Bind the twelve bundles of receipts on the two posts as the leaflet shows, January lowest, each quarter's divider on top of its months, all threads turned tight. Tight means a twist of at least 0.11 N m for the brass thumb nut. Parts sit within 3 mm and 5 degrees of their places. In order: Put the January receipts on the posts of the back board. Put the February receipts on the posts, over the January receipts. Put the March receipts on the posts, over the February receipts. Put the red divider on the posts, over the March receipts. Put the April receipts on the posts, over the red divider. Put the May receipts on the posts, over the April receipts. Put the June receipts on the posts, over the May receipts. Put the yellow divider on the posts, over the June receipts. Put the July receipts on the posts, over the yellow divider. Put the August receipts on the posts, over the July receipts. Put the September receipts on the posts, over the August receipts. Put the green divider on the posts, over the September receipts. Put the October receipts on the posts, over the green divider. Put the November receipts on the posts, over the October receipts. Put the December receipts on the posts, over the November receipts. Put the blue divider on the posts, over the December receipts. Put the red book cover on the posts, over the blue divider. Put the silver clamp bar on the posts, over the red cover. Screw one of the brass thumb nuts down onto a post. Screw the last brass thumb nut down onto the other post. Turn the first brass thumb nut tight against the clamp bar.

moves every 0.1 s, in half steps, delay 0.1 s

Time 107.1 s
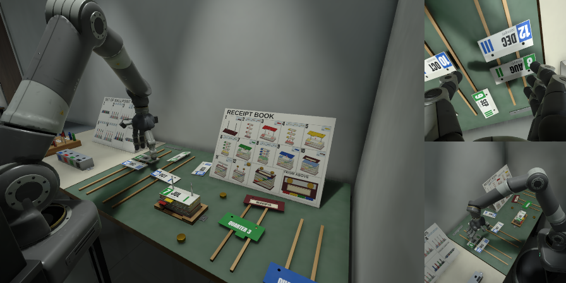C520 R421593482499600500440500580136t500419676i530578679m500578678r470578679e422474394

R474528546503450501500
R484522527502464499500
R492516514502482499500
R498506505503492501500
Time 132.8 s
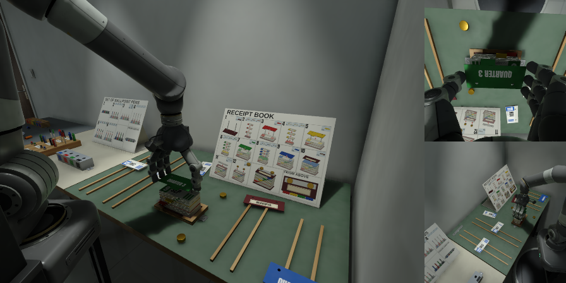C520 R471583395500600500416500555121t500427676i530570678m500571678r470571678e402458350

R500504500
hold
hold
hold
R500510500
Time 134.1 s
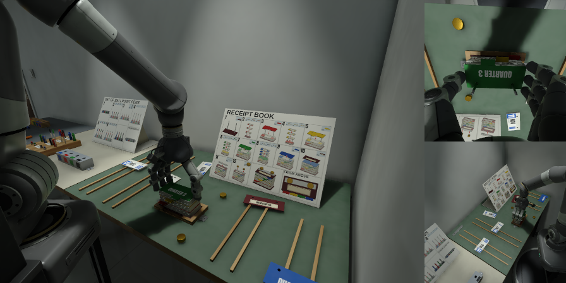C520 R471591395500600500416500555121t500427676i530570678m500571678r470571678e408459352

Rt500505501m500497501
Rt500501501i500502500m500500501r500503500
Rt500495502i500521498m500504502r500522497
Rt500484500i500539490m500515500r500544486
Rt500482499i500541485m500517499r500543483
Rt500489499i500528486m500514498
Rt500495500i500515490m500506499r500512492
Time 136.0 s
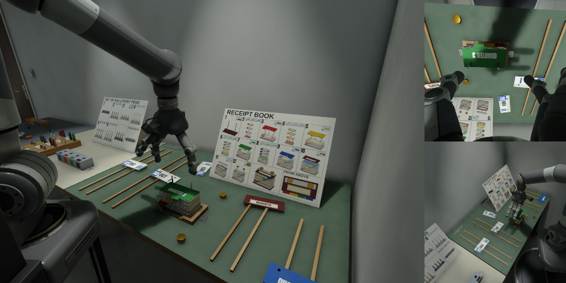C520 R466572405498600502416497555123t500424676i530625657m500570678r470625657e399458350

R458524594t500507499m500496500
R460542589504500505500t500508499
R463558584506500504500t500498500i500499501m500495500r500499501e565510538
R465570579506500504500t500501501i500493506m500490500r500496504
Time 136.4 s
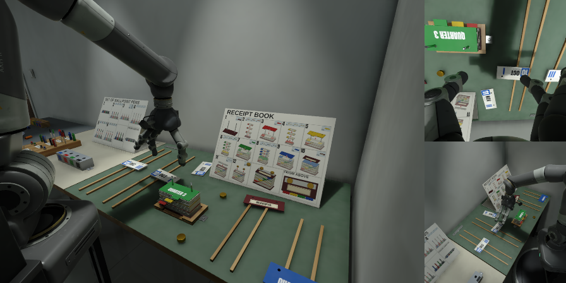C520 R457577426495600503417494555108t500432676i530625657m500563678r470625657e408459356

R469572571506500504500t500503500i500501500m500500501r500499500
R475568558t500505500i500501500m500498500r500499500
R480558544505498502500i500504497m500505500r500503497
R487540524
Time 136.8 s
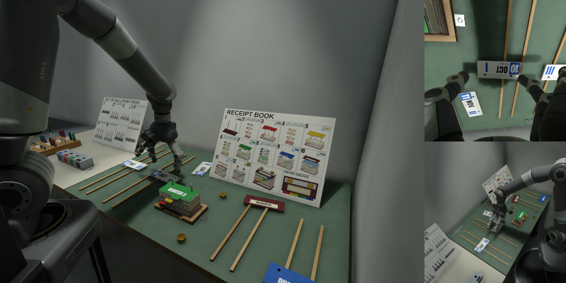C520 R450593442492600505417490555102t500434676i530623658m500559679r470622659e423464367

R497524510504500500500r500502499
R499512503
R500504500
hold
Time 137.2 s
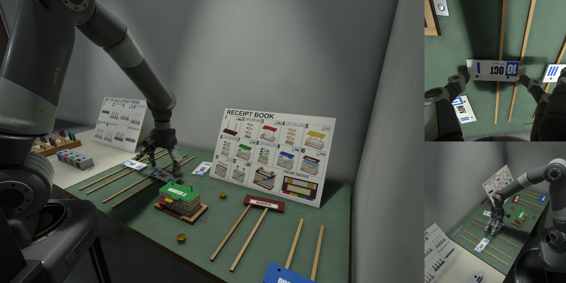C520 R448599445491599507417488554103t500435676i530625657m500562678r470626656e428466370

hold
R501506497
R501512497
R501518497
R500522500
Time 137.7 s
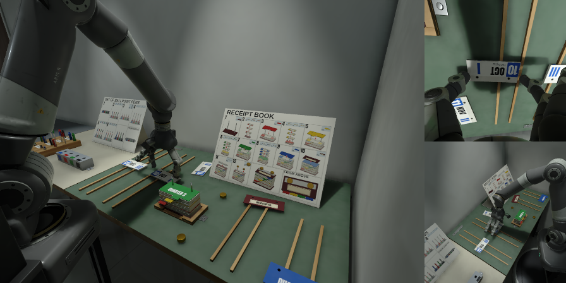C520 R448600445491599507417488554103t500435676i530625657m500562678r470625657e428466371

R500520500
R500512500
R500506500
hold
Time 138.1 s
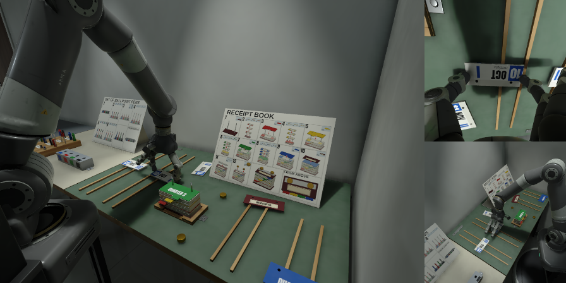C520 R448604445491599507417488554103t500435676i530625657m500562678r470625657e430467373

hold
R500502500t500505500m500496500
Rt500506500m500489500
hold
Rt500509500m500495500
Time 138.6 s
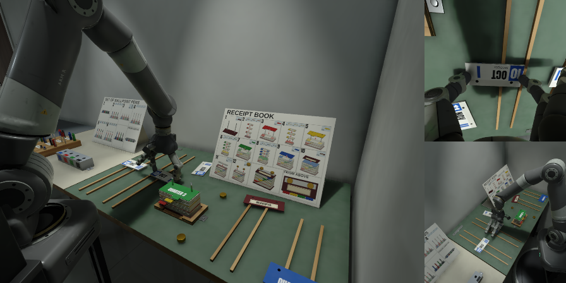C520 R448604445491599507417489554097t500438676i530625657m500559678r470625657e430467373

Rt500501500i500499500m500496500
Rt500504501i500496503m500489500r500496503
Rt500508500i500493506m500481499r500492507
Rt500509500i500492506m500481499r500492506
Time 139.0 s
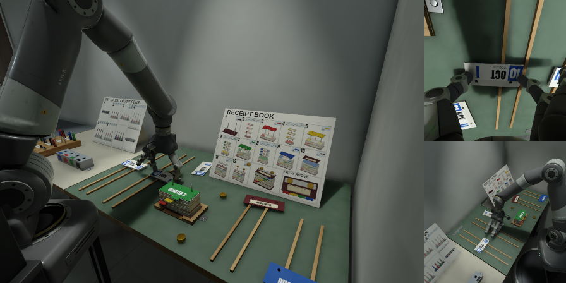C520 R448604445491599507417489554093t500441676i530622659m500557678r470622659e430467373

Rt500512499i500492506m500479498r500492506
Ri500492506r500492506
Ri500492505r500492505
Rt500513500i500492505r500492505
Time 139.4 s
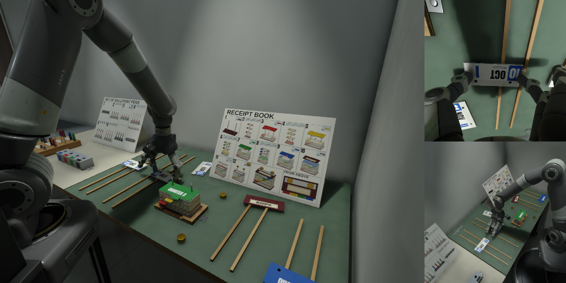C520 R448604445491599507417488554092t500441676i530613666m500556678r470613666e430467373

Ri500492505r500492505
R500500500i500492505r500492505
R502488499i500492505r500492505
R501472497i500491504r500494503
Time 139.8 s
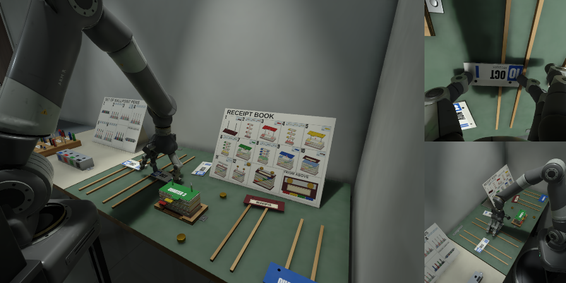C520 R448604445491599507417488554092t500441676i530603672m500556678r470603673e430467372

R504446488497500499500
R509424478497500497500
R516414462499500496500i500498501r500497501
R524414444497500497500
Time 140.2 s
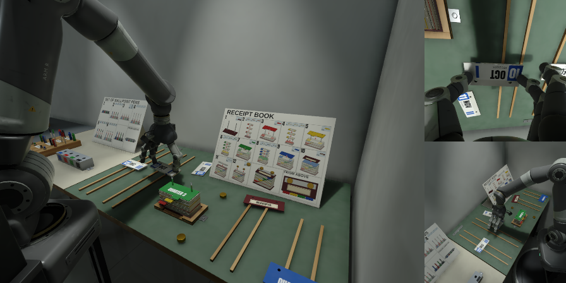C520 R450590441493600506417490554093t500441676i530595676m500556678r470598675e423463367

R532432424
R540454411497500497500
R544474399497500497500
R547486391495500498500
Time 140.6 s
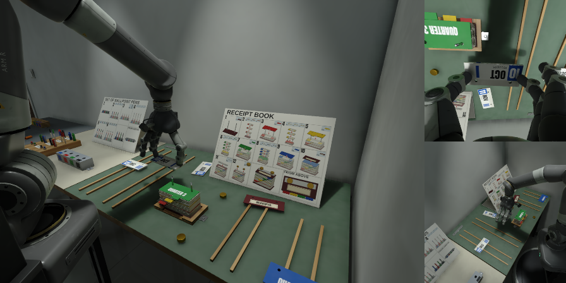C520 R458577424496600506416493554094t500439676i530594676m500556678r470596676e408459355

R546492394495500498500
R543496401495500498500
R533502422495500498500
R524506444497500497500
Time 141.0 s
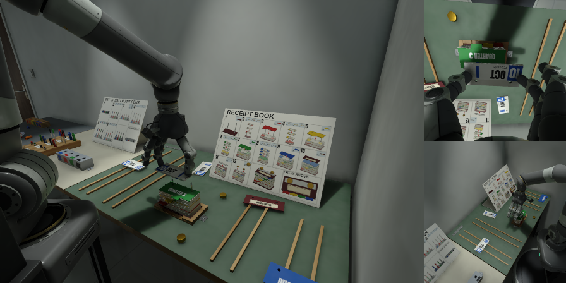C520 R467576401497600503416496554094t500439676i530594676m500556678r470596676e399458350

R514508469497500497500
R505508485
R500506496
R500502500
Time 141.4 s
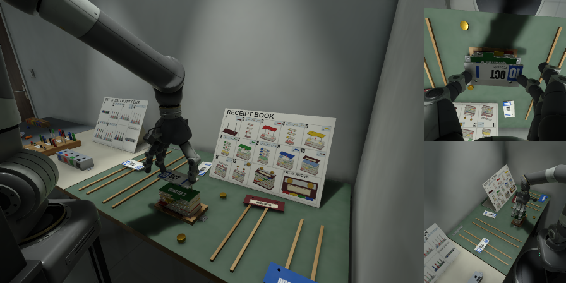C520 R470577395498600502416498554094t500439676i530594676m500556678r470596676e399458349

hold
hold
R500500500499500498500
R500502500
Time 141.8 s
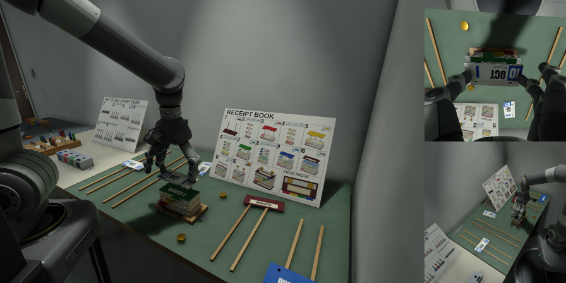C520 R470577395499600502416498554094t500439676i530594676m500556678r470596676e399458349

R500506500499500498500
R500508500499500498500
R500508500
R500506500
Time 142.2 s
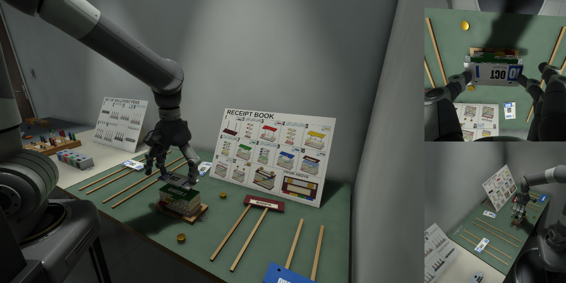C520 R470579395500600501416500554094t500439676i530594676m500556678r470596676e399458349

R500506500
R500508500
R500508500
hold
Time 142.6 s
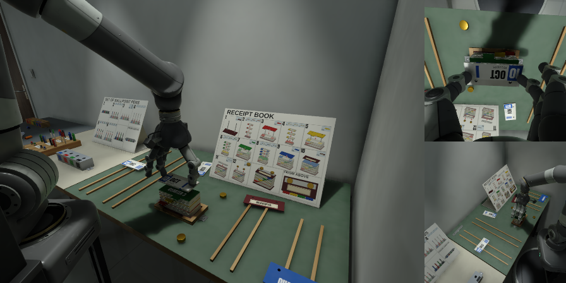C520 R470581395500600501416500554094t500439676i530594676m500556678r470596676e400458350

hold
hold
R500510500
R500522500
R500526500
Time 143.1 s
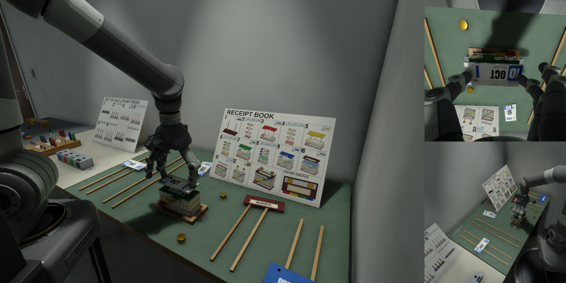C520 R470582395500600501416500554094t500439676i530594676m500556678r470596676e401458350

R500524500
R500518500
R499510498
R500504500
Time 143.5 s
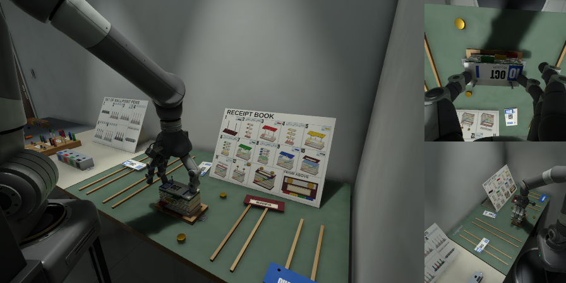C520 R470587395500600501416499554094t500439676i530594676m500556678r470596676e404458351

hold
R500500500
hold
Rt500511500m500484499r500499500
R500498500t500504500m500495500
Rt500499500m500501500r500501500
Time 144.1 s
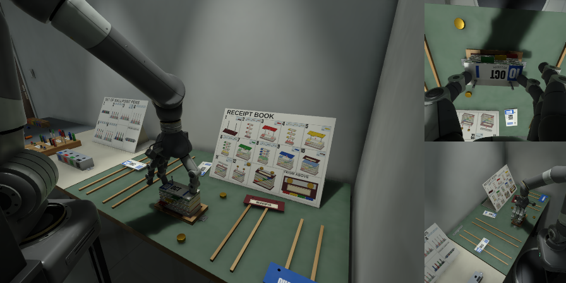C520 R470588395500600501416500554094t500439676i530594676m500556678r470595676e405458351

R500498500m500502500r500501500
R500494500t500499500
R500484500t500497500i500507497m500505500r500506497
R501474502500502500500t500495500i500516491m500507500r500517490
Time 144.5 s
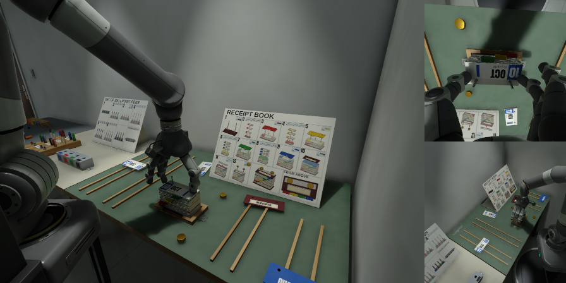C520 R470586395500600501416500554096t500438676i530594676m500558678r470596676e404458351

R504462516500514500500t500496500i500517491r500520488
R509454535500528500500i500516490r500516490
R515462563500538500500i500514490r500513491
R521476586501546502500t500499500i500512491m500501500r500509493
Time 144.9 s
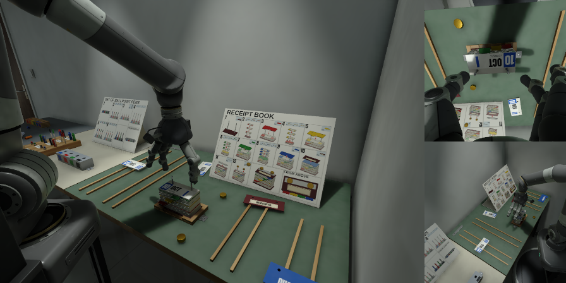C520 R471577401501600501425500566107t500434676i530613666m500564678r470616664e401458350

R527492601501550502500i500509493r500506494
R529506609500554500500t500500499r500503497e587518538
R527522609500556500500r500502498
R529534607502556499500
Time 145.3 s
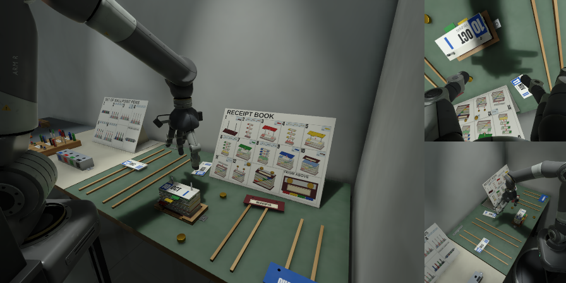C520 R477577424500600500458500591108t500433676i530624658m500565678r470623658e416460357

R525544608502556499500i500501499
R524552606504556499500
R527556601504554499500
R524554594504550499500
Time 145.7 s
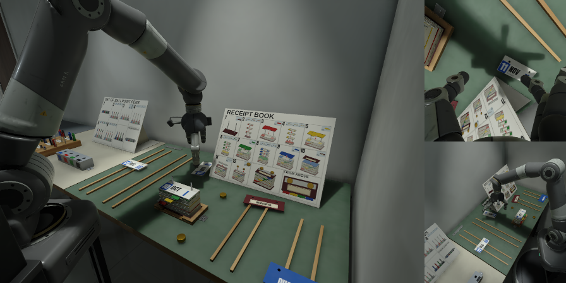C520 R483587447500600500501500600108t500433676i530624658m500565678r470625657e434469372

R518550579504546499500
R515544558504540499500
R511532534504526499500
R506522515502514499500
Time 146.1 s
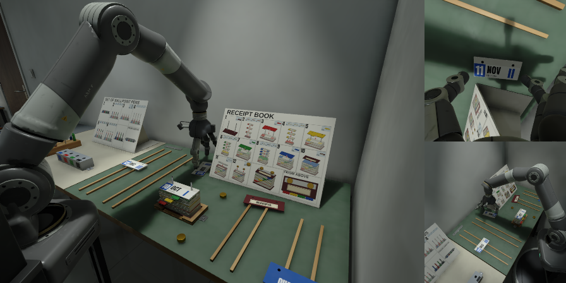C520 R487598463500600501534499594108t500433676i530623658m500565678r470625657e443480387

hold
hold
hold
hold
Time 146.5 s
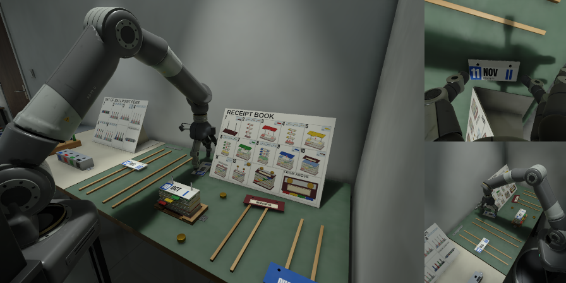C520 R487599464500600501538499593108t500433676i530623658m500565678r470625657e443482390

R499506498
R499512496
R498520494
R498526494
